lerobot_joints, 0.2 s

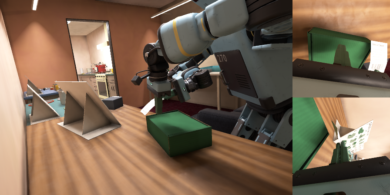R joints 77 -2 -96 104 -17 -105 -4, 457 96 152, 95 3 -31, 31 9 95, 0. L joints 116 55 -106 107 92 -68 69, 483 256 140, 5 -16 -99, 30 -94 17, 0. Torso joints 449. Base. Camera 512 857 321, 2 -98 -21, -99 0 -11
{"right_j1.pos": 76.8, "right_j2.pos": -1.5, "right_j3.pos": -96.0, "right_j4.pos": 103.8, "right_j5.pos": -17.1, "right_j6.pos": -104.8, "right_j7.pos": -4.0, "right_grip.pos": 0, "left_j1.pos": 116.0, "left_j2.pos": 54.7, "left_j3.pos": -106.3, "left_j4.pos": 107.3, "left_j5.pos": 92.2, "left_j6.pos": -67.9, "left_j7.pos": 69.0, "left_grip.pos": 0, "t1.pos": 449.0, "forward.pos": 0.0, "left.pos": 0.0, "turn_left.pos": 0.0}

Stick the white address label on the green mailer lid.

{"right_j1.pos": 76.8, "right_j2.pos": -1.6, "right_j3.pos": -96.0, "right_j4.pos": 103.7, "right_j5.pos": -17.1, "right_j6.pos": -104.8, "right_j7.pos": -4.0, "right_grip.pos": 0, "left_j1.pos": 116.0, "left_j2.pos": 54.7, "left_j3.pos": -106.3, "left_j4.pos": 107.3, "left_j5.pos": 92.2, "left_j6.pos": -67.9, "left_j7.pos": 69.0, "left_grip.pos": 0, "t1.pos": 449.0, "forward.pos": -19.5, "left.pos": 26.9, "turn_left.pos": -0.2}
